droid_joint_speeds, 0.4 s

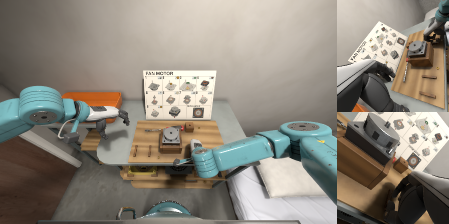R joints 70 32 -110 126 18 -94 116, 370 -117 20, 0 0 -100, 98 -20 0, 4, tips 17 33 106, 18 61 107, 7 43 74. L joints 58 69 -52 136 68 -66 23, 398 207 202, -1 0 -100, -77 64 0, 75, tips 15 -2 124, 24 -92 126, 6 -92 125. Torso joints 320. Base. Head 0 47. Camera 143 0 575, 68 0 -73, 0 -100 0

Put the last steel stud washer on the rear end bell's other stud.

[-0.04, -0.01, -0.02, -0.05, -0.04, 0.03, 0.01, 0.96, 0.000, 0.000, 0.000, 0.000, 0.000, 0.000, 0.000, 0.000, 0.000, 0.00, 0.00, 0.00, 0.00, 0.00, 0.00, 0.00, 0.22, 0.000, 0.000, 0.000, 0.000, 0.000, 0.000, 0.000, 0.000, 0.000, 0.000, 0.000, 0.000, 0.000, 0.00, 0.00]
